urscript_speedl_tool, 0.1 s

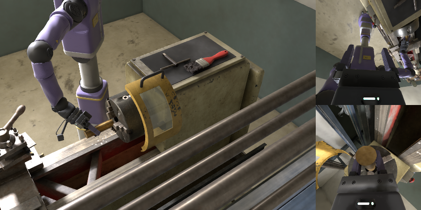R -236 979 883, 75 60 -28, -39 74 55, 32. L -22 537 1295, 0 100 0, -18 0 -98, 68. Camera 2093, 1 68 73, 100 -1 0

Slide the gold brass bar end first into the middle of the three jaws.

speedl(in_tool([0.000, 0.000, 0.000, 0.00, 0.00, 0.00]), a=5) # right
rq_move(254) # right
speedl(in_tool([0.000, 0.000, 0.000, 0.00, 0.00, 0.00]), a=5) # left
rq_move(0) # left
